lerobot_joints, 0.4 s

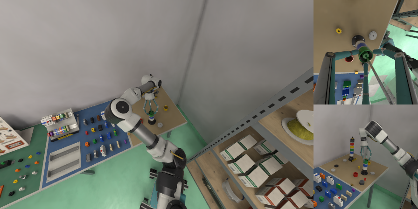R joints 137 6 95 108 42 85 -40, 315 -546 166, -14 29 -95, -41 85 32, 51, tips 0 -31 199, 28 17 199, -28 16 199. Torso joints 234. Base. Head -74 53. Camera 131 -80 948, 17 -57 -80, -96 -28 0
{"j1.pos": 137.1, "j2.pos": 6.1, "j3.pos": 94.5, "j4.pos": 108.4, "j5.pos": 42.3, "j6.pos": 85.4, "j7.pos": -40.3, "grip.pos": 29, "thumb_x.pos": 0.0, "thumb_y.pos": -31.4, "thumb_z.pos": 198.9, "index_x.pos": 28.1, "index_y.pos": 16.7, "index_z.pos": 198.9, "middle_x.pos": -27.7, "middle_y.pos": 16.3, "middle_z.pos": 198.9, "t1.pos": 233.6, "forward.pos": 0.0, "left.pos": 0.0, "turn_left.pos": 0.0, "pan.pos": -73.8, "tilt.pos": 52.9}

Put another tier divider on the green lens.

{"j1.pos": 138.3, "j2.pos": 10.0, "j3.pos": 91.6, "j4.pos": 98.1, "j5.pos": 40.4, "j6.pos": 91.5, "j7.pos": -37.8, "grip.pos": 44, "thumb_x.pos": 0.0, "thumb_y.pos": -44.9, "thumb_z.pos": 198.9, "index_x.pos": 39.3, "index_y.pos": 22.9, "index_z.pos": 199.0, "middle_x.pos": -38.9, "middle_y.pos": 22.5, "middle_z.pos": 199.0, "t1.pos": 233.9, "forward.pos": 0.1, "left.pos": -0.1, "turn_left.pos": 0.0, "pan.pos": -73.7, "tilt.pos": 52.9}
